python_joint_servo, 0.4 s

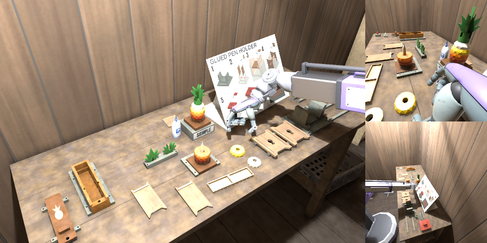R joints -22 73 136 51 -73 -49, 529 372 63, -51 23 -83, 40 92 0, 38, tips 15 8 116, 15 87 117, 6 37 87, -9 32 78, -19 32 70. Torso joints 697. Base. Camera -199 818 756, 75 -23 -62, -29 -96 -1
arm.servo_j([-0.379, 1.280, 0.136, 0.894, -1.270, -0.858])
arm.gripper.move(0.038)
arm.move_thumb(0.015, 0.008, 0.116)
arm.move_index(0.015, 0.087, 0.117)
arm.move_middle(0.006, 0.037, 0.087)
arm.move_ring(-0.009, 0.032, 0.078)
arm.move_little(-0.019, 0.032, 0.070)
torso.move(0.697)
base.move(0.000, 0.000, 0.000)

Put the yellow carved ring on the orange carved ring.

arm.servo_j([-0.419, 1.241, 0.124, 0.908, -1.215, -0.866])
arm.move_little(-0.018, 0.033, 0.070)
